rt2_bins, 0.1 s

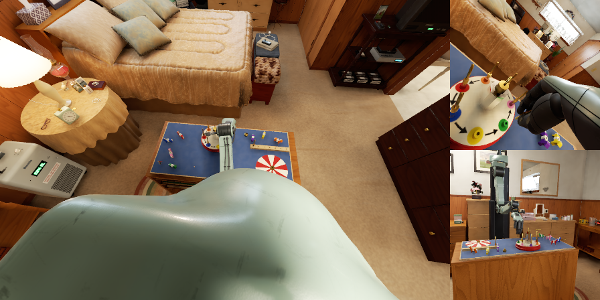R 598 210 900, 11 -7 -99, 96 27 8, 0, tips 19 45 148, 31 64 150, 8 66 149, -13 52 68. Base. Head 21 62. Camera 68 24 1696, 45 17 -88, 37 -93 0

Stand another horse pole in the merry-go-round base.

0 128 128 128 128 128 128 255 128 128 128 128 128 128 128 128 128 128 128 128 128 128 128 128 128
